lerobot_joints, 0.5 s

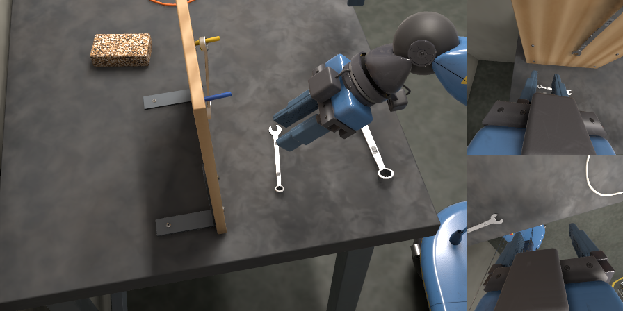R joints 20 9 106 0 -115 -20, 453 -354 131, 0 0 -100, 0 -100 0, 94. L joints -33 11 96 -27 -67 35, 599 -10 164, 74 2 -67, 2 -100 -1, 32. Torso joints 790. Camera 650 489 853, 3 -56 -83, -100 4 -7
{"right_j1.pos": 20.3, "right_j2.pos": 9.2, "right_j3.pos": 106.0, "right_j4.pos": 0.0, "right_j5.pos": -115.1, "right_j6.pos": -20.3, "right_grip.pos": 100, "left_j1.pos": -33.1, "left_j2.pos": 11.4, "left_j3.pos": 95.7, "left_j4.pos": -27.1, "left_j5.pos": -67.3, "left_j6.pos": 35.3, "left_grip.pos": 34, "t1.pos": 790.4}

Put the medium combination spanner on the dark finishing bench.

{"right_j1.pos": 20.3, "right_j2.pos": 9.2, "right_j3.pos": 105.9, "right_j4.pos": 0.0, "right_j5.pos": -115.1, "right_j6.pos": -20.3, "right_grip.pos": 100, "left_j1.pos": -40.3, "left_j2.pos": 13.5, "left_j3.pos": 82.4, "left_j4.pos": -56.7, "left_j5.pos": -48.7, "left_j6.pos": 61.8, "left_grip.pos": 34, "t1.pos": 790.3}
